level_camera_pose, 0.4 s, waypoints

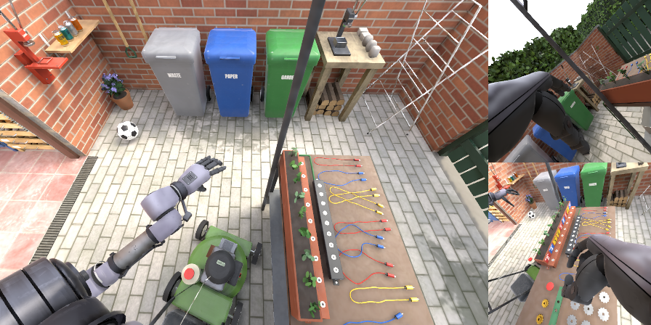R 561 525 -234, -67 70 -26, 0 34 94, 5, tips 15 32 108, 22 61 110, 5 43 74, -11 40 66, -27 38 60. L -120 646 325, 31 83 46, -60 54 -58, 96, tips 15 12 123, 26 -105 124, 5 -106 125, -16 -106 122, -40 -102 103. Base. Head 35 59. Camera 975, 0 85 52, 100 0 0
R640631192433570474500534594005t500500500i500500500m500500500r500500500l500500500 L470661331531583546440554442096t500500500i500500500m500500500r500500500l500500500 B500500500 E500500

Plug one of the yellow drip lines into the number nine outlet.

R640631191433570475500534594005 L470661331530583546440554442096 B493512545
